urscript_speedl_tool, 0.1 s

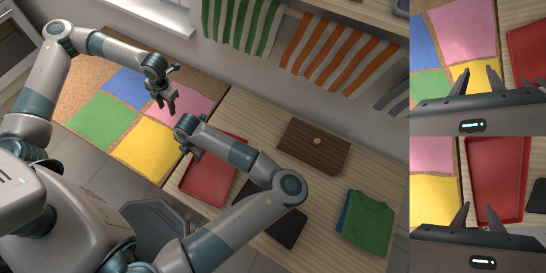R -55 896 339, 0 100 0, 77 0 -64, 49. L -166 836 531, 0 100 0, 82 0 -57, 50. Base. Camera 1779, 0 90 43, 100 1 0

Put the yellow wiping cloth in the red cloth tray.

speedl(in_tool([-0.128, -0.161, 0.009, 0.00, 0.00, 0.00]), a=5) # right
rq_move(157) # right
speedl(in_tool([-0.043, -0.028, 0.064, 0.00, -0.01, -0.05]), a=5) # left
rq_move(155) # left
set_base([0.000, 0.000, 0.00])
